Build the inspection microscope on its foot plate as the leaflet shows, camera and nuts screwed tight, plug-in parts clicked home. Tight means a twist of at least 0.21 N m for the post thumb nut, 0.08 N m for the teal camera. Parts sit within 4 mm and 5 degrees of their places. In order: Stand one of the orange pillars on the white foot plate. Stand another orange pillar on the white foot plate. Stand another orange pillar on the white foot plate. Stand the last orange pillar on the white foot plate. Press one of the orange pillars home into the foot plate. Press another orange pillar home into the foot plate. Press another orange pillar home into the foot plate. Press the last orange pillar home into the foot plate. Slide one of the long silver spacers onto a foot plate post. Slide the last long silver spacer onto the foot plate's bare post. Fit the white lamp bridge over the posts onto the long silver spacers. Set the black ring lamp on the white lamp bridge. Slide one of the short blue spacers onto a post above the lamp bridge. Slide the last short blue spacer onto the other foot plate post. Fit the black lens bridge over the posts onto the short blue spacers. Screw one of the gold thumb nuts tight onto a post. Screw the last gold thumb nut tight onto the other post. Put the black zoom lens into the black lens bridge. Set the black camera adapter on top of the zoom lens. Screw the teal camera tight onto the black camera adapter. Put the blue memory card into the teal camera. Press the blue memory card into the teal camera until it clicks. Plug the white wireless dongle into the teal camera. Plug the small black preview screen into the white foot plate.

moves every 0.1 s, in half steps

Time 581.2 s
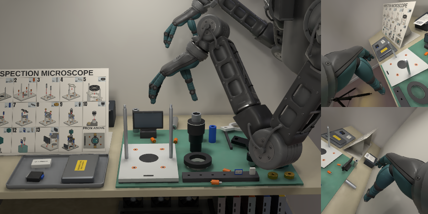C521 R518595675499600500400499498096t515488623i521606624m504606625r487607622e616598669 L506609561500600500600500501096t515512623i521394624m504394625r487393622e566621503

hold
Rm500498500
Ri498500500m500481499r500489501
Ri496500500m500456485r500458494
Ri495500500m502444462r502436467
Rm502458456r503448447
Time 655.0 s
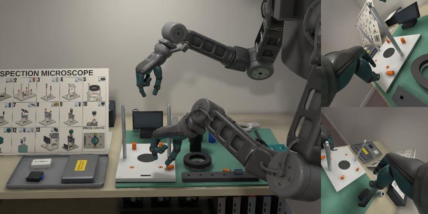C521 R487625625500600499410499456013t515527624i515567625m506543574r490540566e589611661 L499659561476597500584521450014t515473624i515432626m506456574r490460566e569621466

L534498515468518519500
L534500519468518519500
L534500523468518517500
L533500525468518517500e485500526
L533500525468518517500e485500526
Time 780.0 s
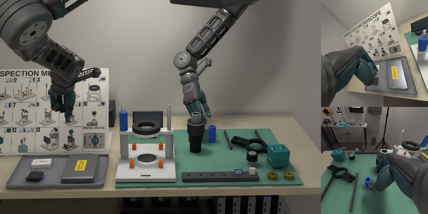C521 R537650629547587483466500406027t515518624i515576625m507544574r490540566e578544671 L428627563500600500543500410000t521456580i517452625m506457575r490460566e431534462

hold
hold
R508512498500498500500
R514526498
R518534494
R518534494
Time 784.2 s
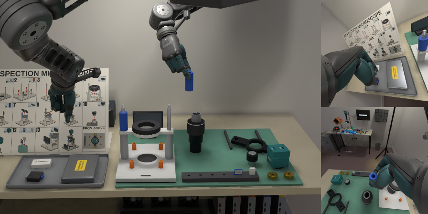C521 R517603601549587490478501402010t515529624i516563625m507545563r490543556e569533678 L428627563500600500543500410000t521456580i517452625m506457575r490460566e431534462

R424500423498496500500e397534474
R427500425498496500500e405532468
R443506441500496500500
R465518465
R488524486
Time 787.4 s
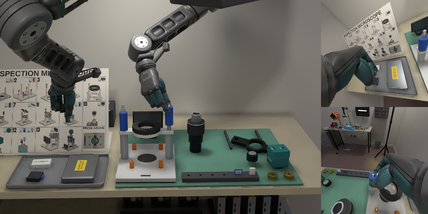C521 R503626587549587491481501402010t515529624i516563625m507545563r490543556e545549664 L428627563500600500543500410000t521456580i517452625m506457575r490460566e431534462

R500522502
R500516502
R500510500
hold
hold
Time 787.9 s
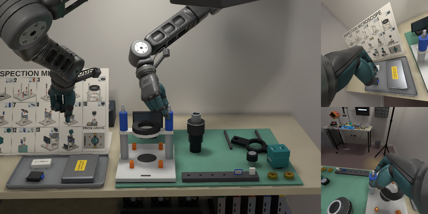C521 R503631587548587491481501402010t516529624i516563625m507545563r490543556e545551662 L428627563500600500543500410000t521456580i517452625m506457575r490460566e431534462

hold
Rt501506499i500494499
Rt500501500i500500501
Rt500498500i500502500
Rt500496500i501504500
Rt499493500i500508499m500500502r500499502
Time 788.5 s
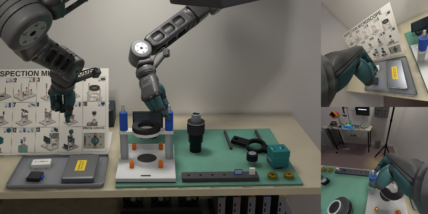C521 R503631587548587492481501402015t516526624i516566625m507545563r490543556e545551662 L428627563500600500543500410000t521456580i517452625m506457575r490460566e431534462

Ri500508500m500499507r500499505
Ri499505500m499499508r500499506
Rm499499507r500499506
Rm499500505r500499505
Rm500500502r500499504
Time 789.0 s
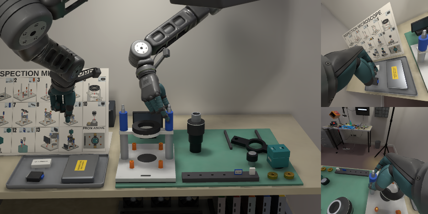C521 R503631587548587492481501402023t515521624i515573625m506543572r490541564e545551662 L428627563500600500543500410000t521456580i517452625m506457575r490460566e431534462

R498498500m500500502
Rm500500502
R494490502
R486474502
R478454504
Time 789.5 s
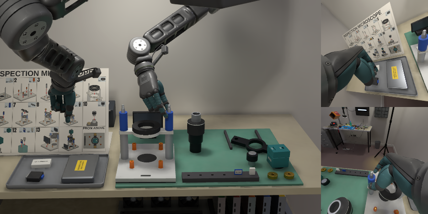C521 R501629587548587492481501402023t515520624i515573625m506543574r490540566e545550663 L428627563500600500543500410000t521456580i517452625m506457575r490460566e431534462

R474438505
R478428504e488468518
R488420502e492464522
R496426500e498468522
R500444500
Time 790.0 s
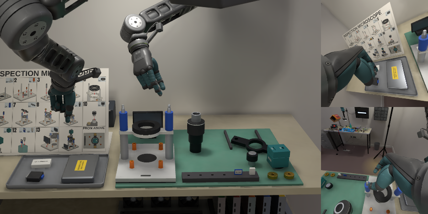C521 R497609588548587492481501402023t515520624i515573625m506543574r490540566e543542667 L428627563500600500543500410000t521456580i517452625m506457575r490460566e431534462

R500466500
R500484500
hold
hold
hold
B497498500
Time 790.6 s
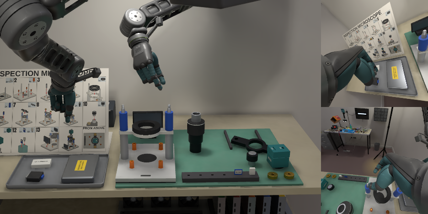C521 R497606588548587492481501402023t515520624i515573625m506543574r490540566e543541669 L428627563500600500543500410000t521456580i517452625m506457575r490460566e431534462

B490492500
B481484500
B470475499
B461467499
B455461499
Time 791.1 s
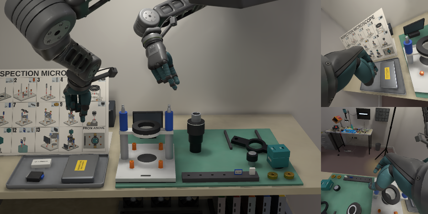C521 R511606588548587491481501402023t515520624i515573625m506543574r490540566e558541669 L442627563500600500543500410000t521456580i517452625m506457575r490460566e446534462

B451458499
B449457499
B449457499
B453460499
B459465499
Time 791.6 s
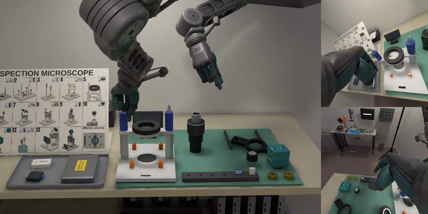C521 R545606589549587491480501402023t515520624i515573625m506543574r490540566e591541669 L476627564500600500542500409000t521456580i517452625m506457575r490460566e479534463

B467472500
B476479500
B486488500
hold
hold
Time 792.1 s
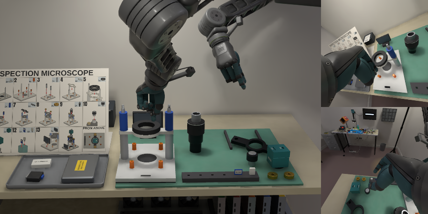C521 R560606589548587491480501402023t515520624i515573625m506543574r490540566e606541669 L491627564500600500542500409000t521456580i517452625m506457575r490460566e493534463

hold
hold
hold
hold
hold
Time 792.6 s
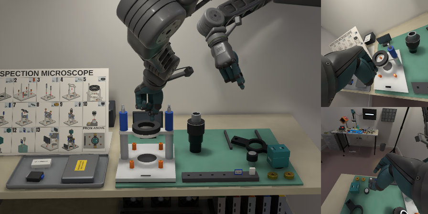C521 R559606589548587491480501402023t515520624i515573625m506543574r490540566e606541669 L490627564500600500542500409000t521456580i517452625m506457575r490460566e493534463

R504510504504508502500t500489500i500511500 L486500482
R510520508508516506500t500478500i500523500 L469500463
R516530512512522510500t500476500i500524500 L451500441
R518536514514526512500 L443500429
R518540516516530512500 L434500421
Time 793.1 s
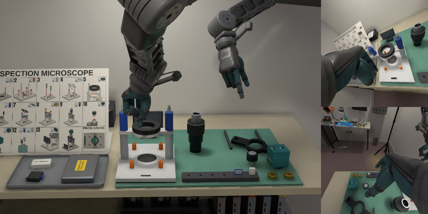C521 R562613591541591492464508407060t515496625i515599625m506543574r490540566e613540672 L480627551500600500542500409000t521456580i517452625m506457575r490460566e493526457

R518542514516532514500 L434498421
R518542516516532514500t500499500 L437498425
R520542516516530514500 L443498431
R520540516516530512500 L455500447
R520540514516532512500 L469500465
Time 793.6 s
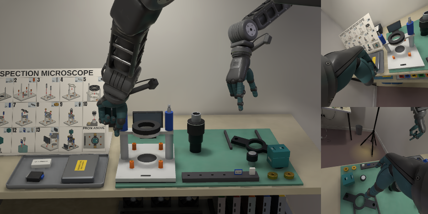C521 R567624595529596496439515422062t515494624i515599625m506543574r490540566e626541674 L465626535500600500542500409000t521456580i517452625m506457575r490460566e494514452

R518542514516532514500 L486502482
R518542514516530514500
R518542514516530514500
R518542514516532514500 L500500500
R520542514516532514500
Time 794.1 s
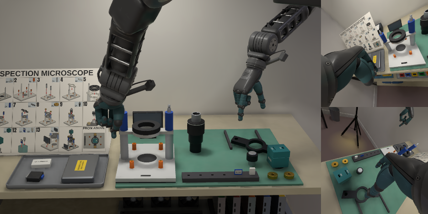C521 R571634599518598503418516445062t515494624i515599625m506543574r490540566e640546670 L464626533500600500542500409000t521456580i517452625m506457575r490460566e495513452

R518542514518530514500
R516544516518530514500e545528469
R516542514516532514500
R518542514516532514500
R518544514518530512500
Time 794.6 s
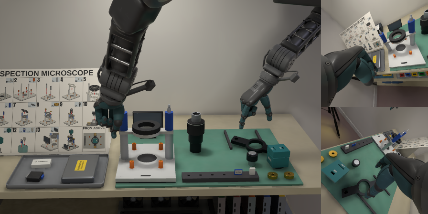C521 R576645603509599513405513472062t515494624i515599625m506543574r490540566e652554662 L464626533500600500542500409000t521456580i517452625m506457575r490460566e495513452

R516548514516528512500
R512550514514524512500
R510546514510514508500
R506538510504506504500
R500522506
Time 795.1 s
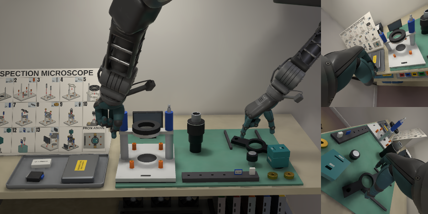C521 R578656606506598520401508486062t515494624i515599625m506543574r490540566e657560653 L464626533500600500542500409000t521456580i517452625m506457575r490460566e495513452

R500510502
hold
hold
hold
R500516502
R502530506
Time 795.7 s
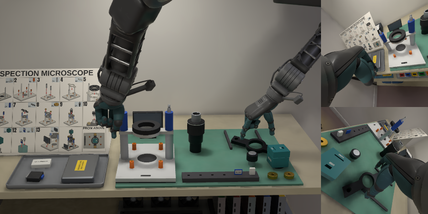C521 R578657606505598520401508487062t515494624i515599625m506543574r490540566e657561652 L464626533500600500542500409000t521456580i517452625m506457575r490460566e495513452

R502540506500500498500
R502538506e486510494
R502534506
R502526506
R502516504
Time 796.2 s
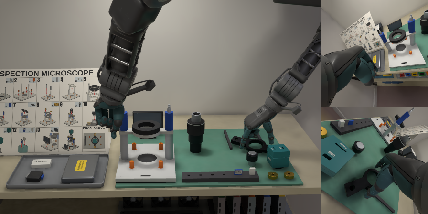C521 R579667608506598520401509486062t515494624i515599625m506543574r490540566e654563650 L464626533500600500542500409000t521456580i517452625m506457575r490460566e495513452

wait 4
Rt500505500i500495500
hold
Ri500496500
Rt500504500i500496500
Rt500504500i500496500
Rt500504500i500496500
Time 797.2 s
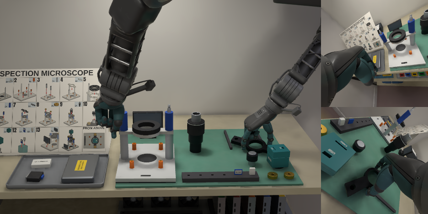C521 R579668608506598520401509486053t515500625i515592626m506543574r490540566e654563650 L464626533500600500542500409000t521456580i517452625m506457575r490460566e495513452

Rt500504500i500496500
Rt500504500i500496500
Rt500504500i500496500
Rt500504500i500496500
Rt500504500i500501500
Rt500499500
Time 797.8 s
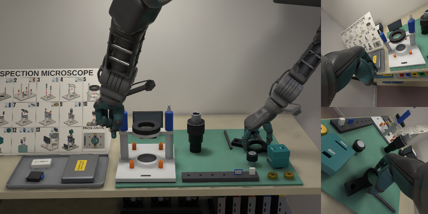C521 R579668608506598520401509486043t515507625i515587626m506543574r490540566e654563650 L464626533500600500542500409000t521456580i517452625m506457575r490460566e495513452

Rt500505500i500494500m500500499
Rt501512500i501486500m500500497r500500497
Rt501517499i501481499
Rt501517499m500500497r500500497
R500496502t501517498i501482498m500500497r500500497
